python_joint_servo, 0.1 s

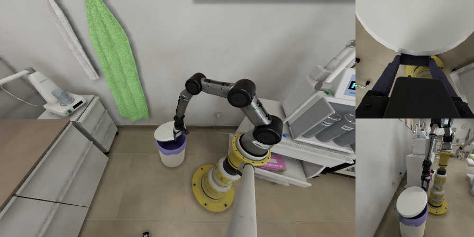R joints -11 52 37 79 0 12 21, 410 81 589, 0 0 -100, -16 -99 0, 60. Camera 55 445 1403, 47 -46 -76, -70 -71 0
arm.servo_j([-0.195, 0.910, 0.653, 1.372, -0.001, 0.208, 0.358])
arm.gripper.move(0.060)

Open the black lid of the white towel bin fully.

arm.servo_j([-0.183, 0.823, 0.622, 1.398, -0.073, 0.258, 0.416])
arm.gripper.move(0.057)
